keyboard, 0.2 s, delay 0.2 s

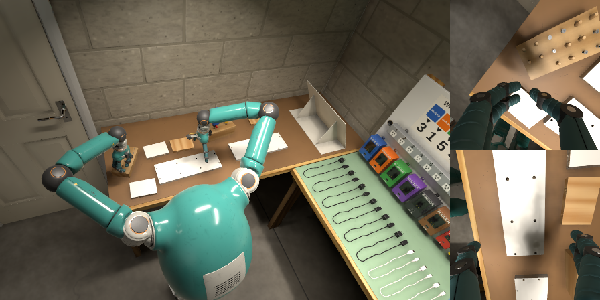R 7 1099 904, -1 100 0, -39 -1 92, 126, tips 0 -81 142, 12 79 144, -12 80 143. L -367 1118 767, -4 100 -2, 51 4 86, 13, tips 0 16 145, 12 -15 146, -12 -15 146. Base. Camera 1234, 9 77 64, 99 -12 0

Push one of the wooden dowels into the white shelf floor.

R> d7 r9 w4 x1 L> d3 f12 w26 q5
